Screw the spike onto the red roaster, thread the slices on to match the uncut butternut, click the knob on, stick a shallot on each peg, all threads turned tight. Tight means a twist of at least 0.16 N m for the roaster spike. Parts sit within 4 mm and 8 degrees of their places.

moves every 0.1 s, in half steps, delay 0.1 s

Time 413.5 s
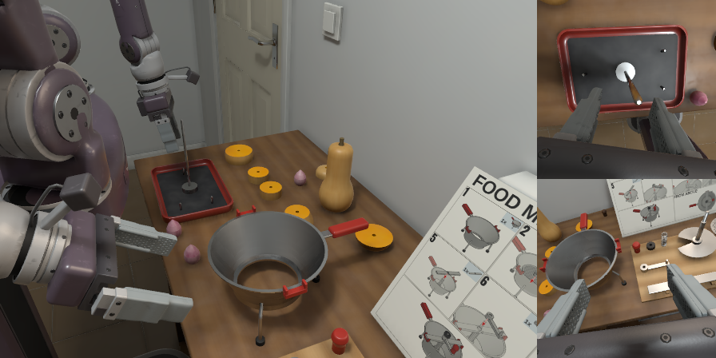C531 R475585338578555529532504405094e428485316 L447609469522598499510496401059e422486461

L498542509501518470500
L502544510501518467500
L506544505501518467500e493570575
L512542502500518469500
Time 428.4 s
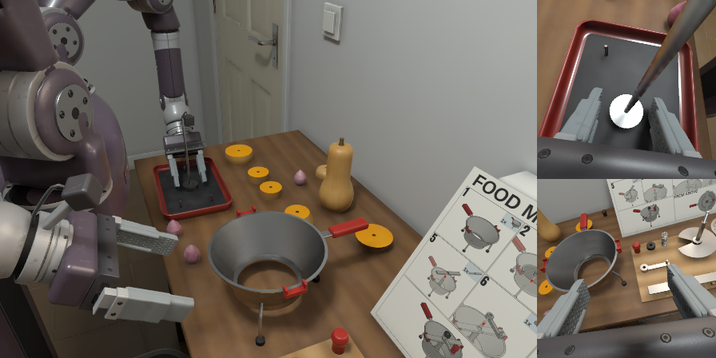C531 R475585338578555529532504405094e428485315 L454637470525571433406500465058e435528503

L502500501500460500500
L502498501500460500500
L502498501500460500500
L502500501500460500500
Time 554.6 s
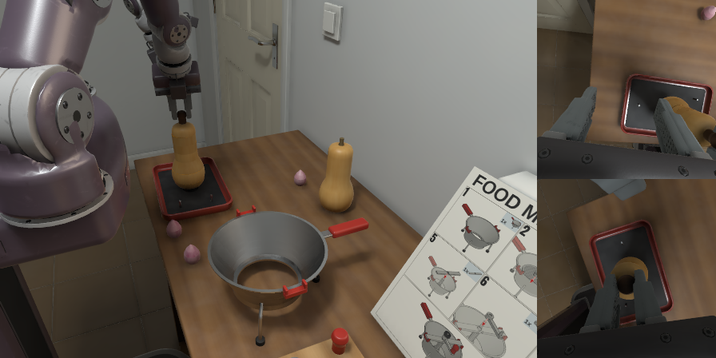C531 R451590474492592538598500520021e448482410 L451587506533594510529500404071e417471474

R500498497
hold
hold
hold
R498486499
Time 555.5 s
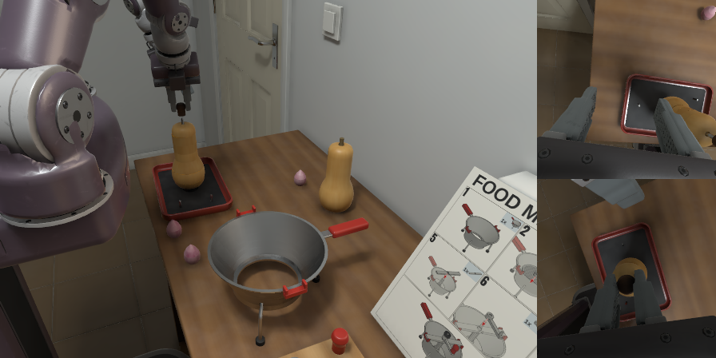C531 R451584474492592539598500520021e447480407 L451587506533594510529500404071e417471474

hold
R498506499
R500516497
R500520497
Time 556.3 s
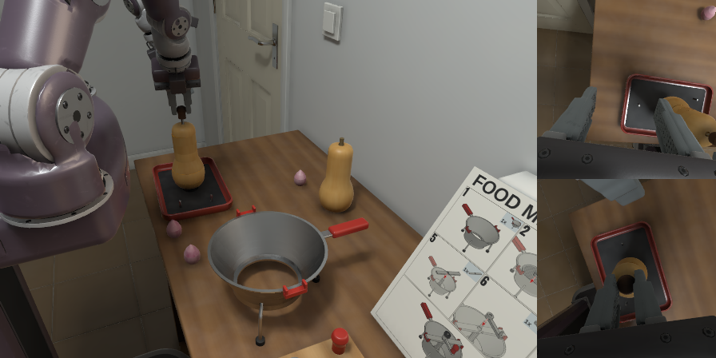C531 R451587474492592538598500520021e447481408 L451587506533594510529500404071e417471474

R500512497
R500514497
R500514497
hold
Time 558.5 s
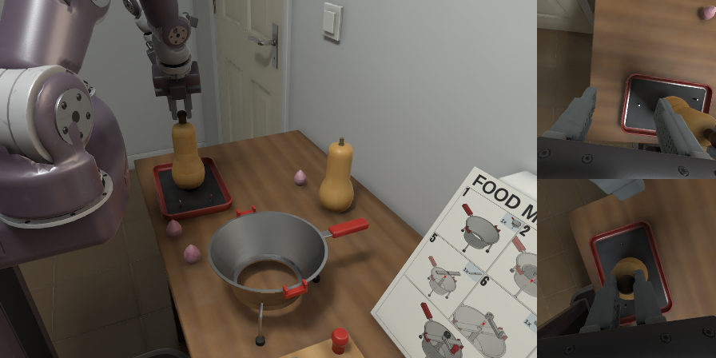C531 R451590474492592539598500520021e448483410 L451587506533594510529500404071e417471474

R498500499
R498498499
hold
hold
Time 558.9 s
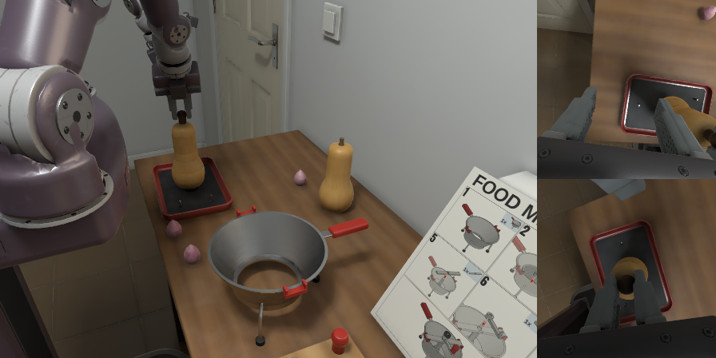C531 R451590474492592539598500520021e448483410 L451587506533594510529500404071e417471474

hold
R500496497
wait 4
R498496499500500500518
hold
R498496496
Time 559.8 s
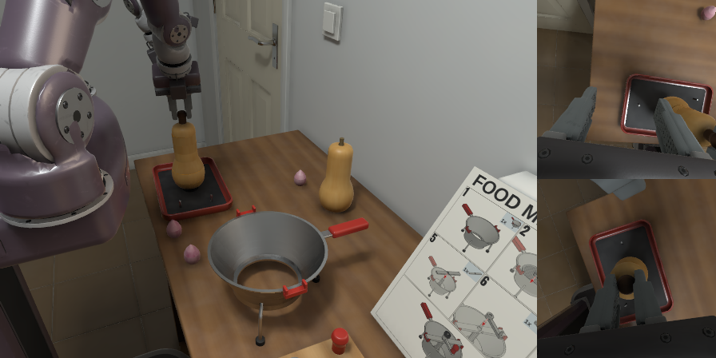C531 R451590474492592538598500520030e448483410 L451587506533594510529500404071e417471474

hold
hold
hold
R501492486
R503486471500498500500
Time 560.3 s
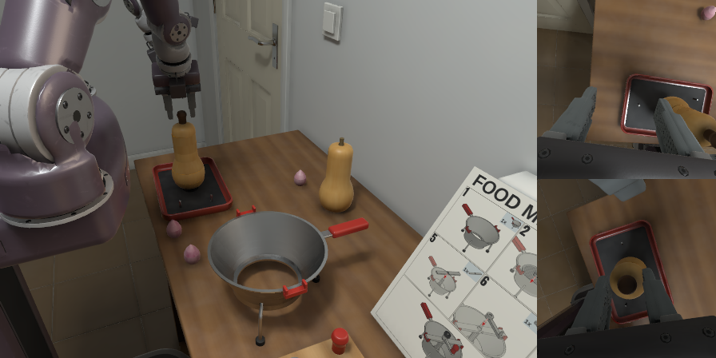C531 R451589474492592538598500520039e448482409 L451587506533594510529500404071e417471474

R505490450498492499500
R504506429496484499500
R504530413496478499500
R501552405494474498508e521506499
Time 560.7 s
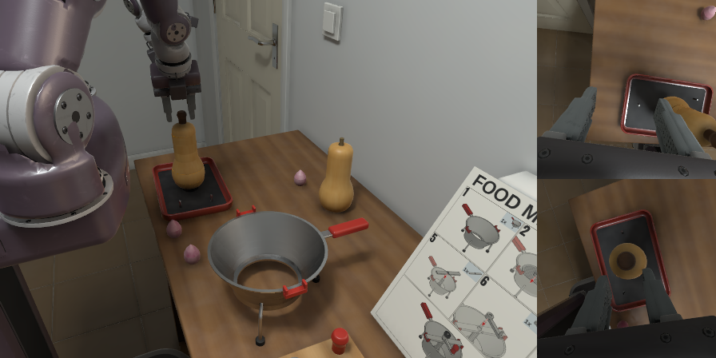C531 R452588465491592537597500526039e449479405 L451587506533594510529500404071e417471474

R496568404493472496500e527518514
R491576410491470498500e530532527
R488582417493470499500
R487584425494470498500
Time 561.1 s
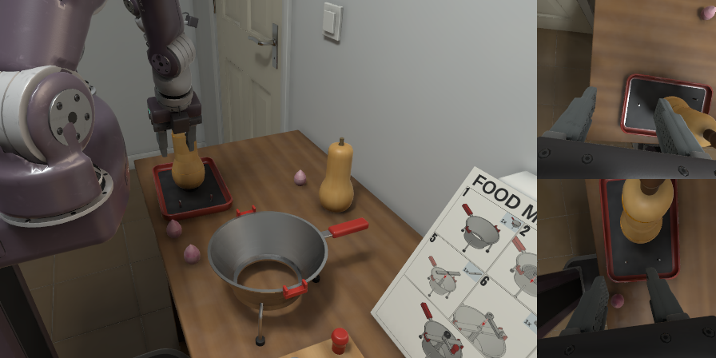C531 R452601447486594531590499543047e454482407 L451587506533594510529500404071e417471475

R488580430496472499500
R489570434496474499500
R491552448497480497500
R494534466497488497500e511530509
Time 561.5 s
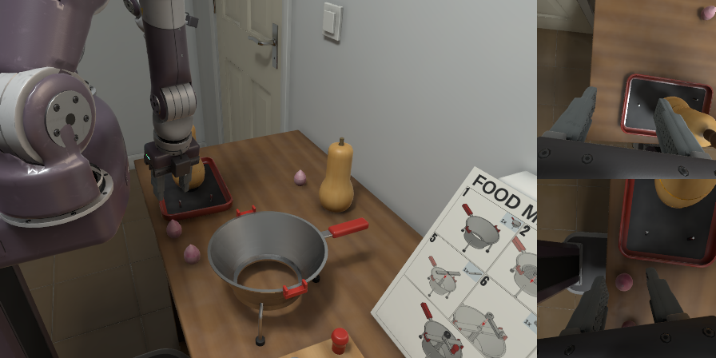C531 R450618433481595525580500560047e459495411 L451587506533594510529500404071e417471474

R497516482498494499500e505514509
hold
hold
hold
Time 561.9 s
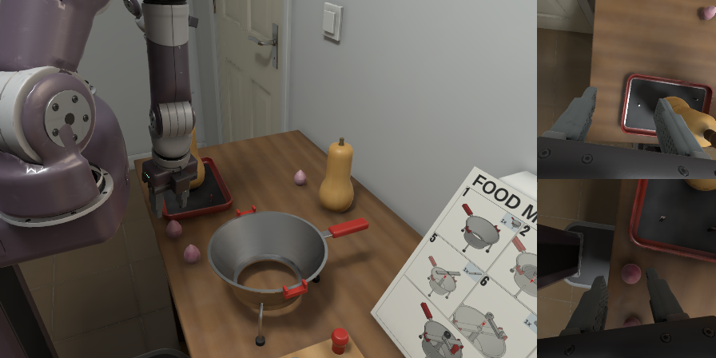C531 R450623429481596522576500565047e460499413 L451587507533594510529500404071e417471475

R499508502
R499518507
R498530509
R499540504
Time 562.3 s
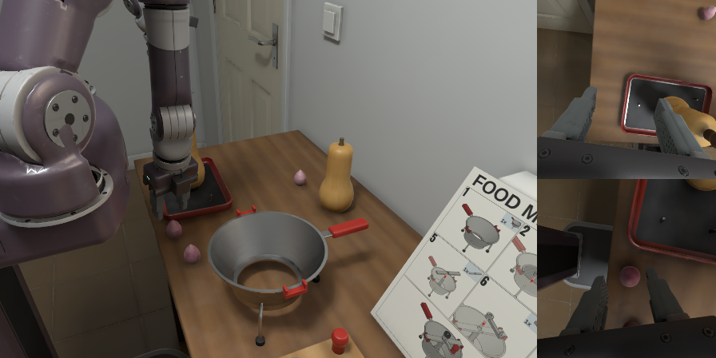C531 R449626430481596522576500565047e460501414 L451587506533594510529500404071e417471475

R499546502
R498544499
R500536497
R500526497
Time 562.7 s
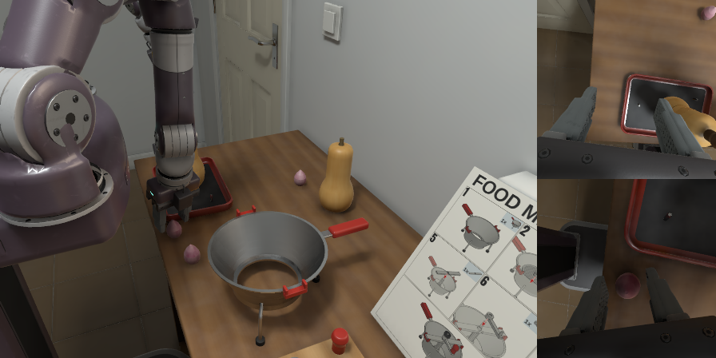C531 R449636431481596522576500565047e461510417 L451587506533594510529500404071e417471475

R500512497
hold
hold
R498498499500500500481
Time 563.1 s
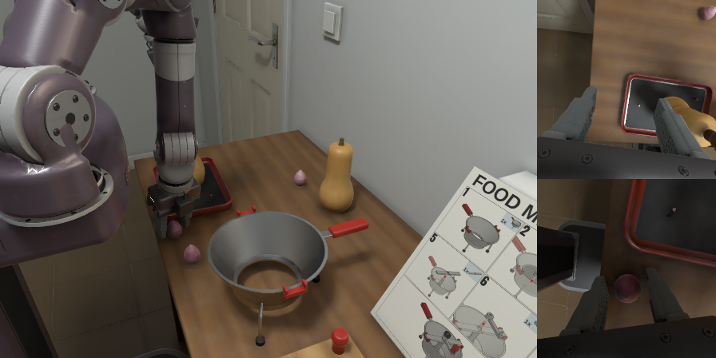C531 R449638431481596522576500565047e462514418 L451587506533594510529500404071e417471475

hold
hold
hold
hold
R501500498500500500496
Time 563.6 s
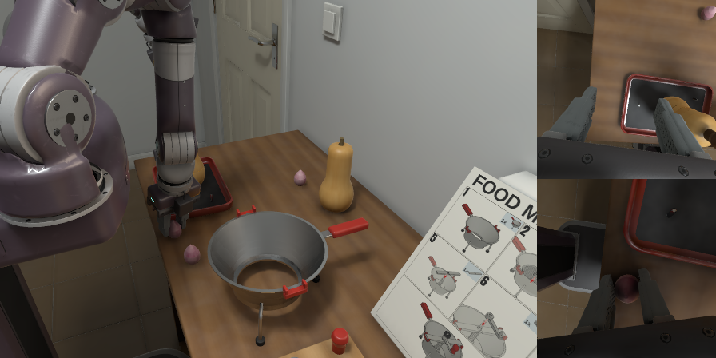C531 R449638431481596522576500565030e462514418 L451587506533594510529500404071e417471475

hold
hold
hold
R500488497500496500500
R503474500500494500500
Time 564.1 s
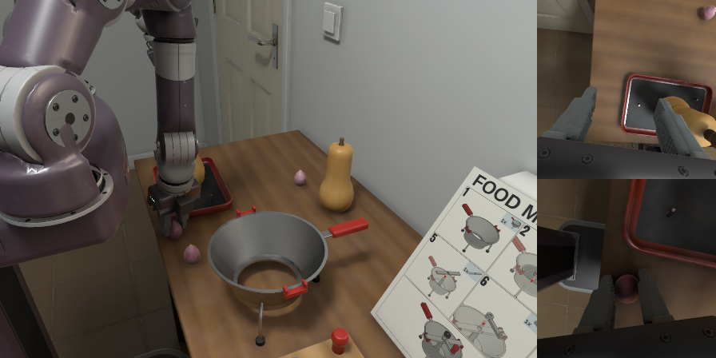C531 R449638431481596522576500565030e462514418 L451587506533594510529500404071e417471475

R508460506500486500500
R513452513500476500500
R514458527502472501500
R512472539502472501500
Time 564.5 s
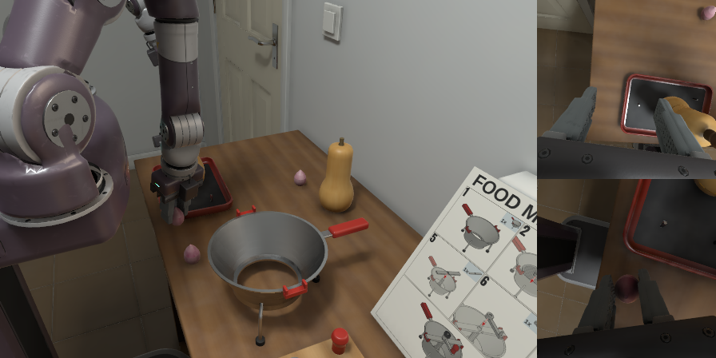C531 R451629433479596520567500574030e463507417 L451587506533594510529500404071e417471475

R506490549500472500500
R500500557501472498500
R496506549501476498500
R496504533502484501500
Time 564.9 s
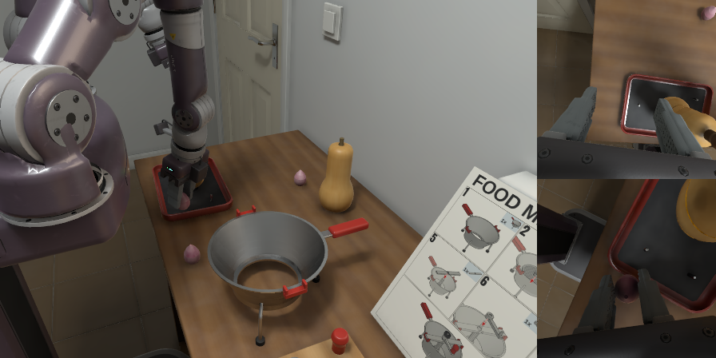C531 R452628443475596515551500586030e463505421 L451587507533594510529500404071e417471475

R497502516502492501500
hold
hold
hold
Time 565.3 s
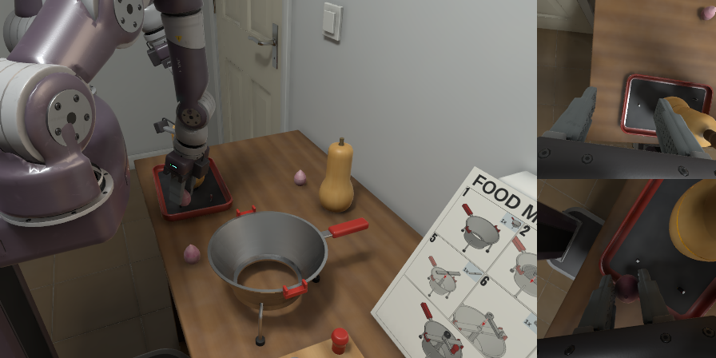C531 R451628447474596513546500589030e462506423 L451587506533594510529500404071e417471474

R491500511
R482502524
R479504529
R483506527
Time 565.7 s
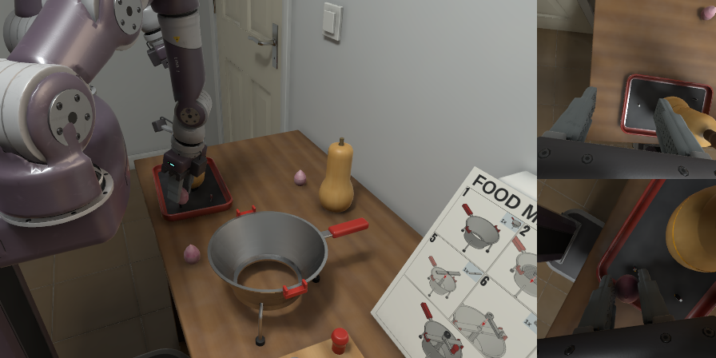C531 R449629450474596513546500589030e460507425 L451587506533594510529500404071e417471475

R490510515
R496514505
R498518499
R498522496
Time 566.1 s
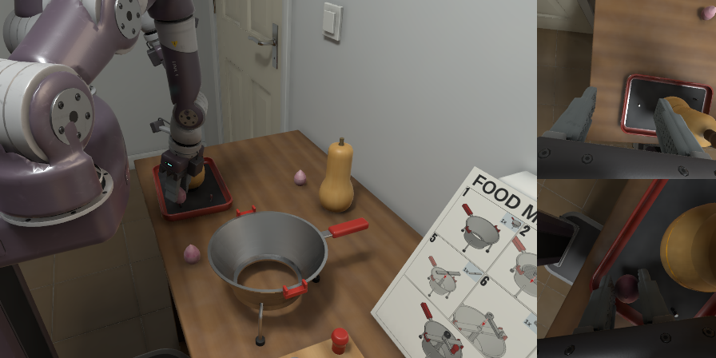C531 R447632453474596513546500589030e458510427 L451587506533594510529500404071e417471474

R499524494
R499522494
R499514494
hold
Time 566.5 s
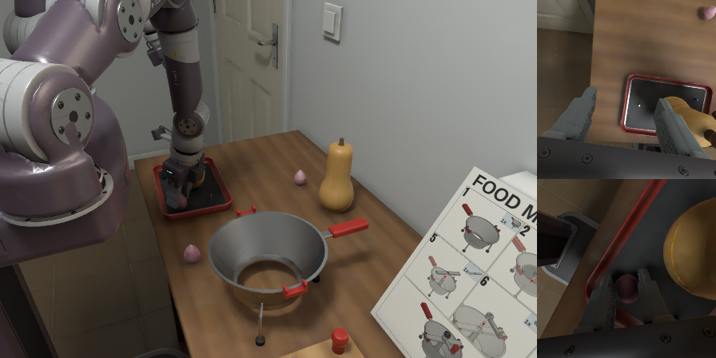C531 R447636453474595514546500589030e459514428 L451587507533594510529500404071e417471474

hold
R499502494498500499517
hold
hold
hold
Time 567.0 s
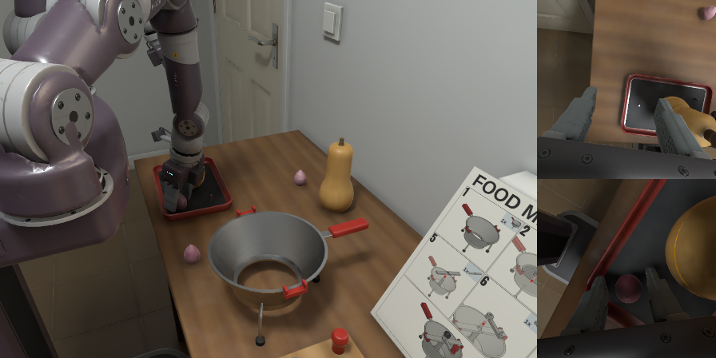C531 R447637453474596513546500589047e459515428 L451587506533594510529500404071e417471474

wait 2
R504484495
R508470491
R512456482500510497500
R515452466497522495500
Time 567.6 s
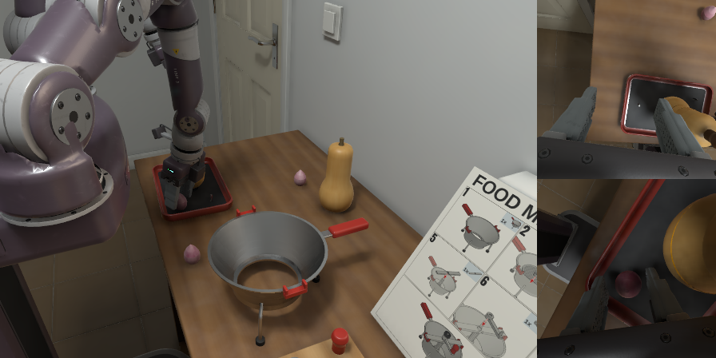C531 R448634453474596513546500589047e459512427 L451587507533594510529500404071e417471474

R519458446494530495500
R523472425492532494500
R523482413492534494500
R524486408492536494500
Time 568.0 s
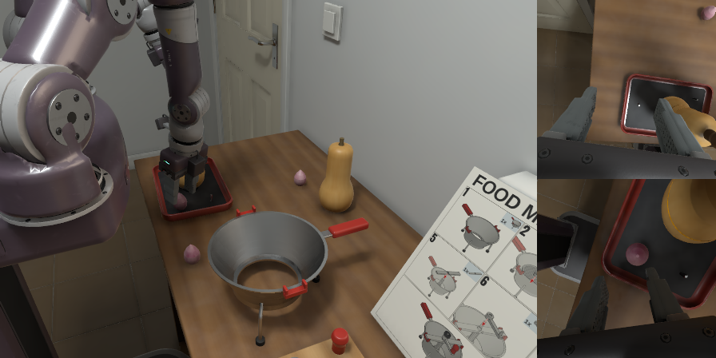C531 R452626443480597515562501578047e460502421 L451587506533594510529500404071e417471475

R524490408492536494500e514482455
R524492408491536492500e514486452
R523496410489536494500e509492445 Le500502497
R522498414492534494500e506496440 Le502500501
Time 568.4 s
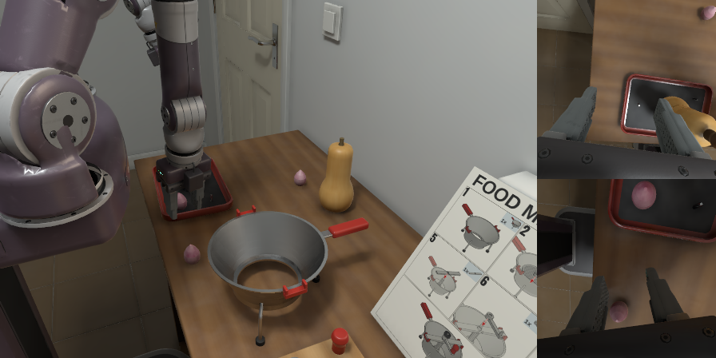C531 R458623425489598514580501559047e463498411 L451587506533594510529500404071e417471474

R519500433494526495500e504498451
R514502455495518496500
R506500477
hold
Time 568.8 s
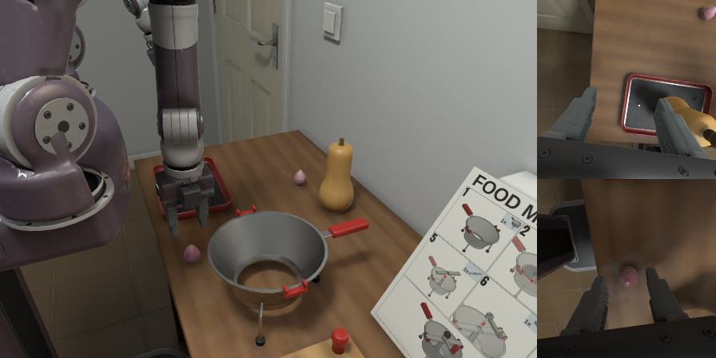C531 R463624411494599512590500543047e465498400 L451587506533594510529500404071e417471474

R500500497498500499500
hold
hold
R498508499
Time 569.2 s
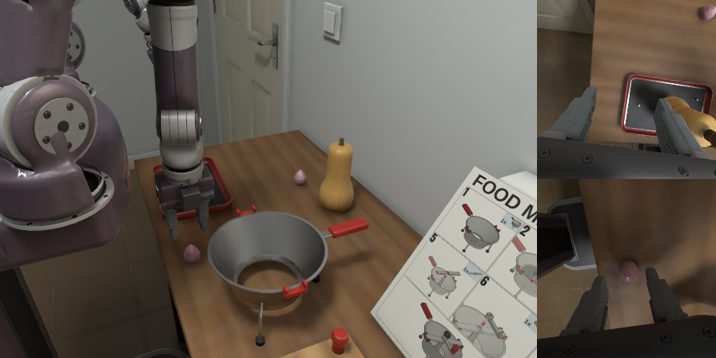C531 R463624410495599511591500542047e464498399 L451587506533594510529500404071e417471474

R497520500
R497532500
R497540500
R498544499
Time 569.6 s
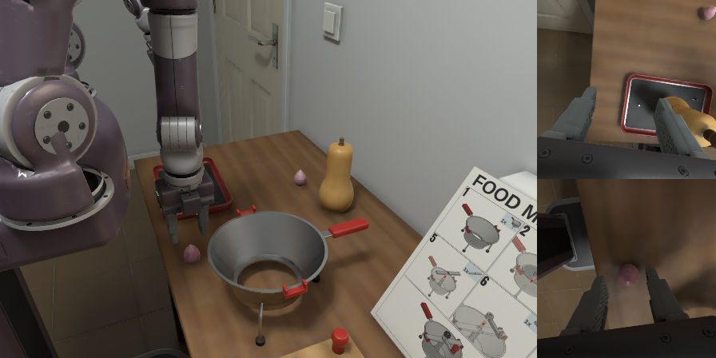C531 R463628411495599511591500542047e464502400 L451587506533594510529500404071e417471474

R500544497500500500500
R500536497
R500526497
R498512499
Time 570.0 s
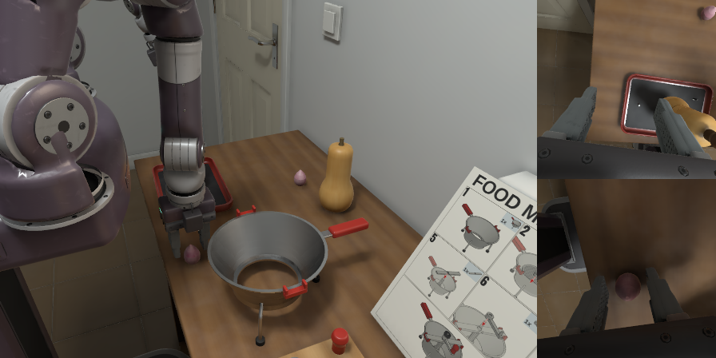C531 R463637411495599511591500542047e465511402 L451587506533594510529500404071e417471474

hold
hold
R500498497500500500481
hold
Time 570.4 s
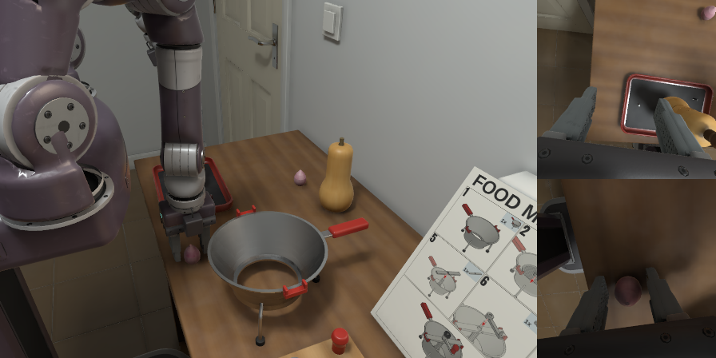C531 R463639411495599511591500542047e465512402 L451587506533594510529500404071e417471474

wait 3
R498500499500500500496
hold
hold
R502484504
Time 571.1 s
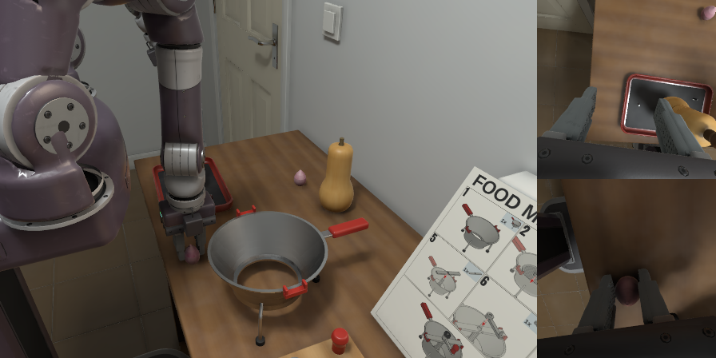C531 R463639411495599511591500542030e465512402 L451587506533594510529500404071e417471474

R503470515501502498500
R507460539501508498500
R508460566500512500500
R510466591500514500500
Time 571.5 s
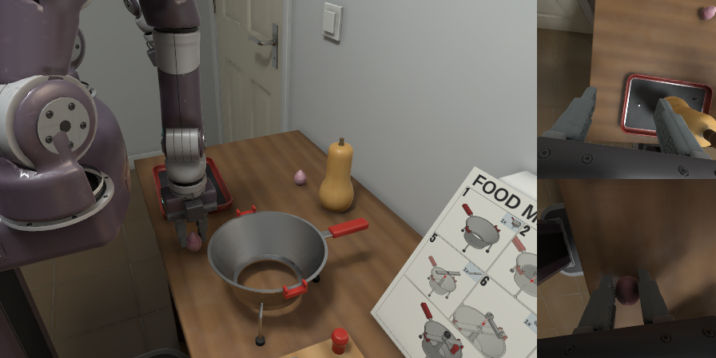C531 R464632417496599511592499538030e464507403 L451587506533594510529500404071e417471474

R511478603500514500500
R510490589500512500500
R508496569501510498500
R509496559504510498500
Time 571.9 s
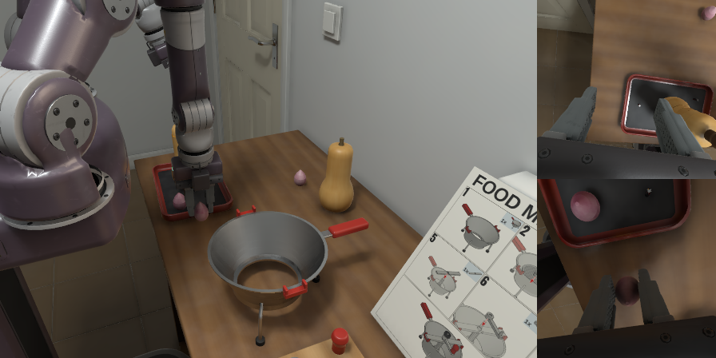C531 R465629436496599510595501530030e464503418 L451587507533594510529500404071e417471474

R508498553504508498500
R507500548503506500500
R507500542500506500500
R506498528500504500500e496506502 Le500500497
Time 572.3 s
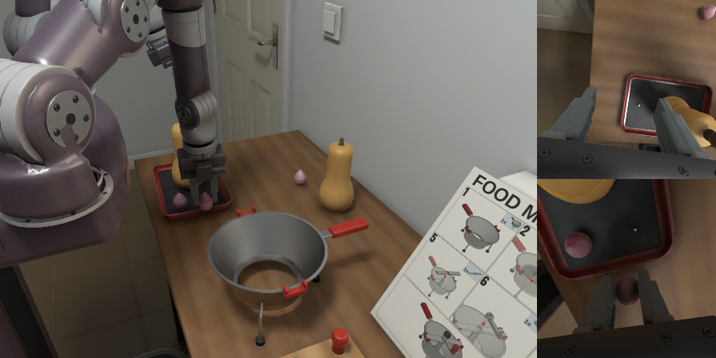C531 R466629446497599513597499525030e463505423 L451587506533594510529500404071e417470475

Re495508491
R498498499
hold
hold
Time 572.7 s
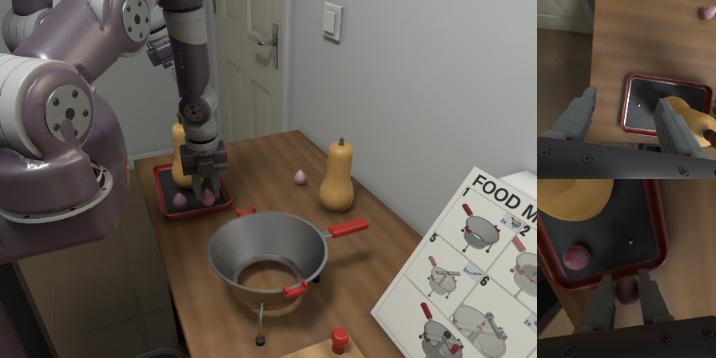C531 R466629448498599513597499524030e463505424 L451587506533594510529500404071e417471474

hold
R499500514
R497500532e493510505 Le500500500
R498500550502500501500e489516507
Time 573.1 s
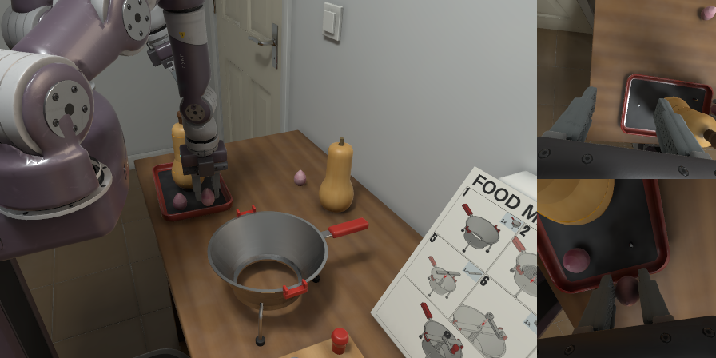C531 R466629450497599512597500524030e462505425 L451587507533594510529500404071e418470475

R500502557e493514499 Le498504496
R501502543
R501504530
R500512513
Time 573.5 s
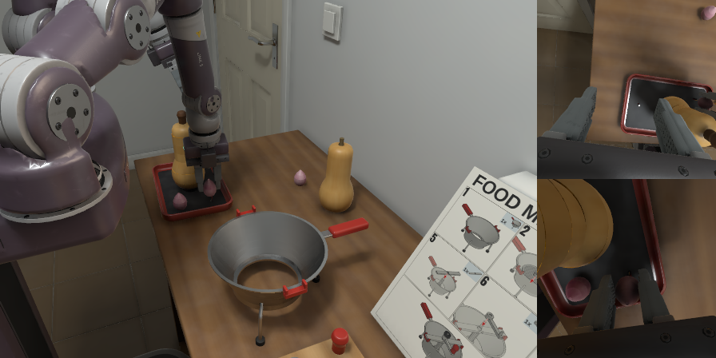C531 R466630460497599512597500524030e460509427 L451587507533594510529500404071e417471474

R499514502
R498518496
R498520496
R498522496
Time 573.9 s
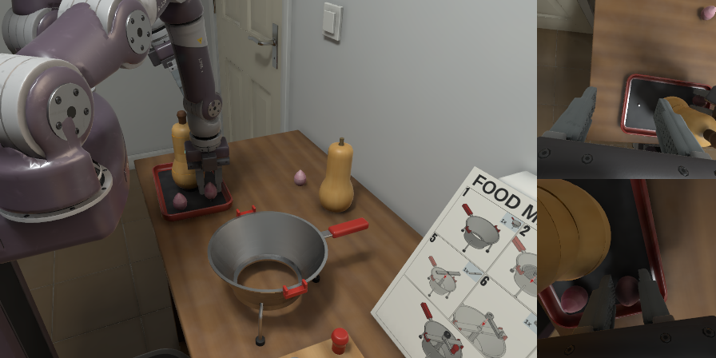C531 R466634461497599512597500524030e460512428 L451587506533594510529500404071e417470474

R498520496
R498512496
R498504496
hold
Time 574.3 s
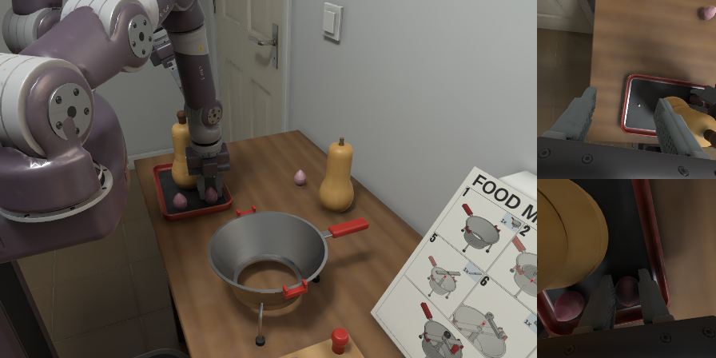C531 R466637461497599512597500524030e461515429 L451587506533594510529500404071e417470475

hold
R498504496498500499517
hold
hold
R498496499502500501500
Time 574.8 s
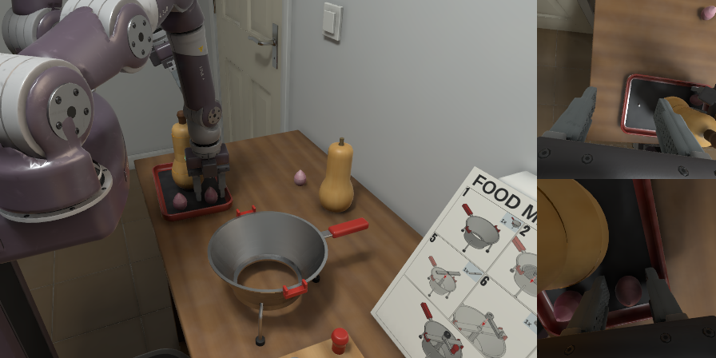C531 R466638461498599511597500524047e461516429 L451587507533594510529500404071e417471475

R498496499
hold
hold
R502484491 L511504493
